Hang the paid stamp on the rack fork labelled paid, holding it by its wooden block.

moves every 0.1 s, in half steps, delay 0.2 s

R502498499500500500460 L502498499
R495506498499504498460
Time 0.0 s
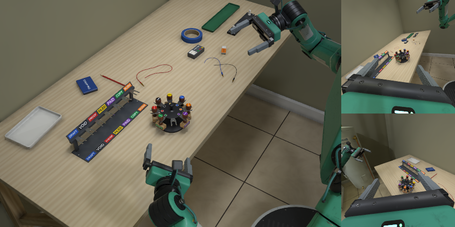C544 R558689535412530463458486590110e655736601 L496714432501520598590542490110e558758337

R485520497498510492460
R473534492498516488460
R460546490498522483500
R455556488497526479500
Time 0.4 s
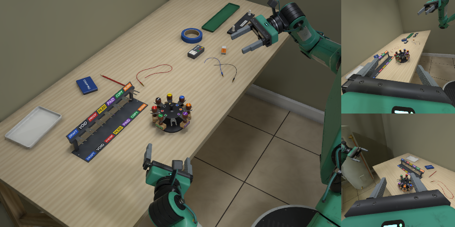C544 R554693534411534469464489593049e651736601 L496714432501520598590542490110e558758337

R452562487496528477500
R454564487495530478500
R457566485495530478500
R461566483495530478500
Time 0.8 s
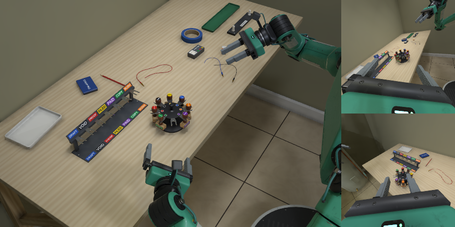C544 R544707531413548486483497598047e634739597 L496714432501520598590542490110e558758337

R461566483496530480500
R463566482496532480500
R463568479496532480500e434508463
R467568477496530480500e442486477
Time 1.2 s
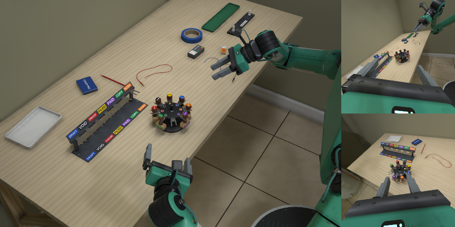C544 R534722528421561504506501600047e617744588 L496714432501520598590542490110e558758337

R470568478496530480500e446476484
R471570477495532482500e446474481
R470570475495532482500e446474477
R474570473493532483500e448478472
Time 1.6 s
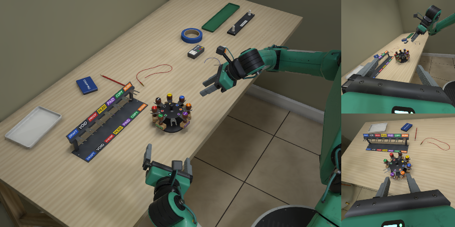C544 R527737523433572519530502595047e605740583 L496715432501520598590542491110e558758337

R476570472492532481500e449482469
R478568473493530483500e451480470
R481560474494526485500e456476474
R488546479494520489500e466480480
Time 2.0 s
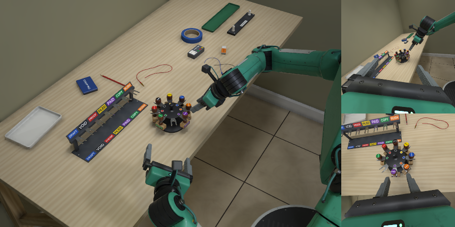C544 R521753517450581530552501585047e594736577 L496715432501520598590542491110e558758337

R494532485494514494500e478488485
R498516492496508497500e487490493
R501506497e493486499
Re495482503
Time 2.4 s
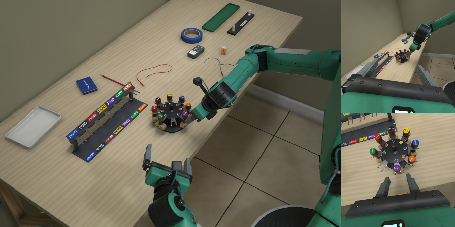C544 R518761513458585533562500578047e588732573 L496715432501520598590542491110e558758337

R503498501500500500500
Re496488502
hold
hold
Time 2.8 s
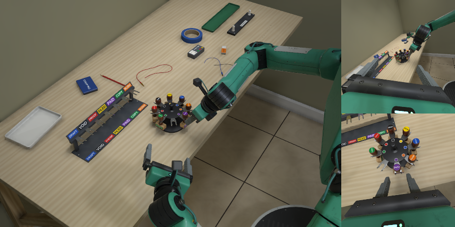C544 R518761513458585533562500578047e588730574 L496714432501520598590542491110e558758337

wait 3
R504496503
hold
hold
R503502501
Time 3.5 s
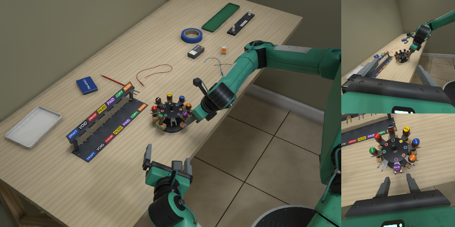C544 R518761513458585533562500578047e588729574 L496715432501520598590542491110e558758337

R499514507e501488506
R493528513e502480512
R490536515e505492509
R492538514
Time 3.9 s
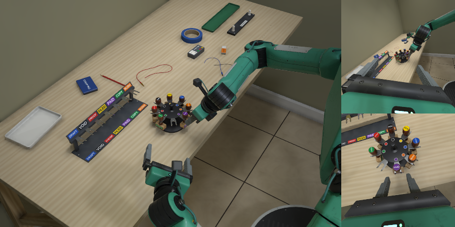C544 R518763514458585533562500578047e588726576 L496714432501520598590542491110e558758337

R492532511
R494526510
R497522506
R496518505
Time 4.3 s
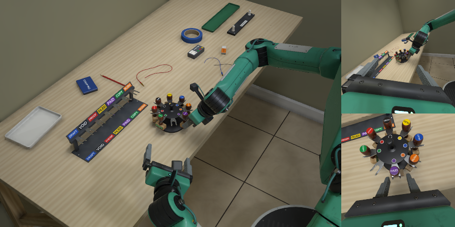C544 R515771517459585533562500578047e590728576 L496714432501520598590542491110e558758337

R497510504
hold
hold
hold
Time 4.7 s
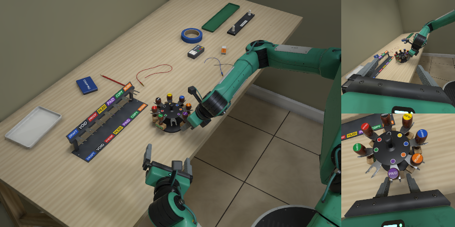C544 R514775518459585533562500578047e590730576 L496715432501520598590542491110e558758337

R503498501500500500460
R503498501500500500460
R503498501500500500460
R503498501500500500490
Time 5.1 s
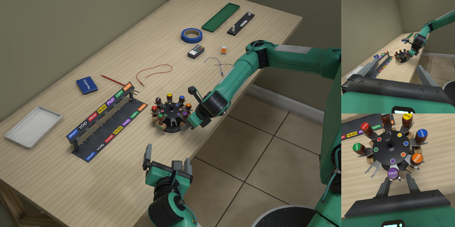C544 R514775518459585533562500578040e590730576 L496715432501520598590542491110e558758337

R503498501500500500490
R501498502500500500490
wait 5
R507490496
R513484491
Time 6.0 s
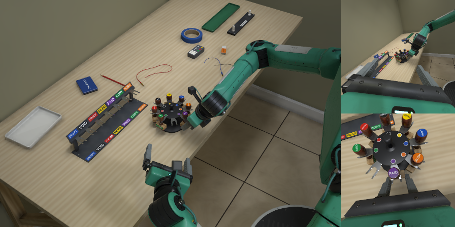C544 R514775518459585533562500578039e590730576 L496714432501520598590542491110e558758337

R522488486
R526494481
R524494473
R518490467e480484488
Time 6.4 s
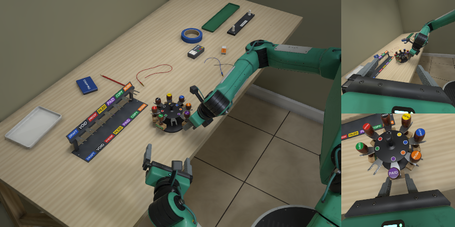C544 R518773515459585533562500578039e590730576 L496714432501520598590542491110e558758337

R506486453500498500500e465470478
R491486441e451460465
R469490439e445458453
R447494445498498501500
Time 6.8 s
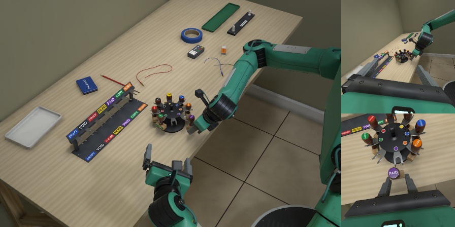C544 R520771507458585533561500579039e582724570 L496714432501520598590542491110e558758337

R424498457497496499500
R407498471
R398496488
R396494502501496502500
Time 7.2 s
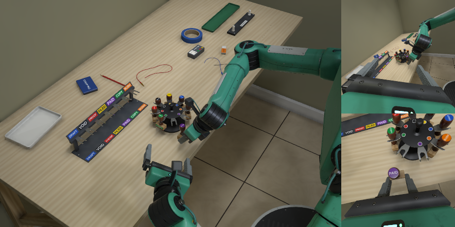C544 R506770496459585532560499580039e572720558 L496715432501520598590542491110e558758337

R396488523
R400484539499496503500
R407484555
R418488570499496503500
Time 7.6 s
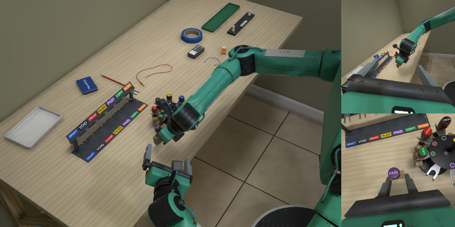C544 R483769497458585532559499581039e567717549 L496715432501520598590542491110e558758337

R429496582
R438504591499496503500
R449514590
R463520582501498502500
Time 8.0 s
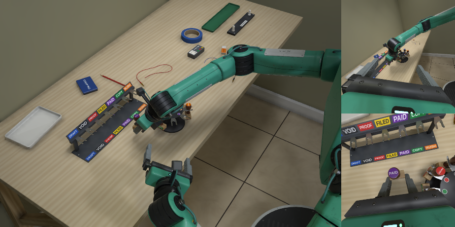C544 R466768510457585530558500582039e566715547 L496715432501520598590542491110e558758337

R477520563
R486514542
R496506523
R502500508500498500500
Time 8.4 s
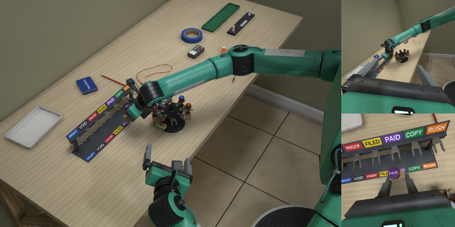C544 R457772527456585530556500583039e566716547 L496715432501520598590542491110e558758337

hold
hold
hold
R494500506
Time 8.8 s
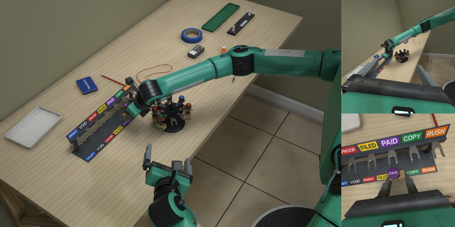C544 R456772528456585529555500583039e566716548 L496714432501520598590542491110e558758337

R487502509
R485500510500498500500
R486500512
R486498512
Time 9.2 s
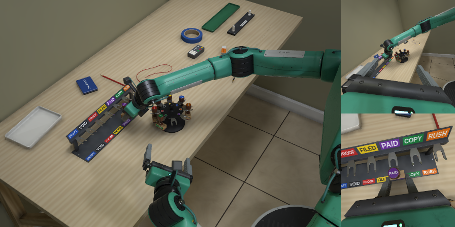C544 R454773530456585529555500583039e565716546 L496715432501520598590542491110e558758337

R486498512
R486498512
R487500514
R492504511
